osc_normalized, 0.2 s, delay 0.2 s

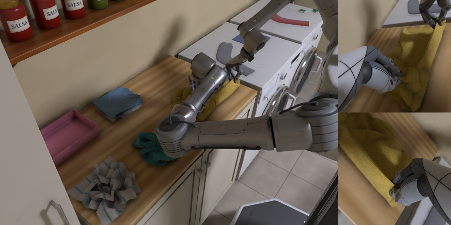R 492 -315 66, -24 -3 -97, 96 13 -24, 0, tips 19 54 130, 28 62 137, 6 59 134, -11 54 132. L 563 -63 119, -11 1 -99, -68 72 9, 0, tips 19 -51 132, 27 -62 136, 6 -60 136, -11 -53 131. Base. Camera 128 864 915, 41 -63 -67, -84 -54 0

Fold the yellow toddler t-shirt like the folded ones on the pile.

[0.041, -0.006, -0.022, 0.002, 0.073, -0.037, 1.00, 0.000, 0.000, 0.000, 0.000, 0.000, 0.000, 0.000, 0.000, 0.000, 0.000, 0.000, 0.000, 0.089, -0.019, -0.063, 0.007, 0.068, -0.003, 1.00, 0.000, 0.000, 0.000, 0.000, 0.000, 0.000, 0.000, 0.000, 0.000, 0.000, 0.000, 0.000, 0.000, 0.000, 0.000]
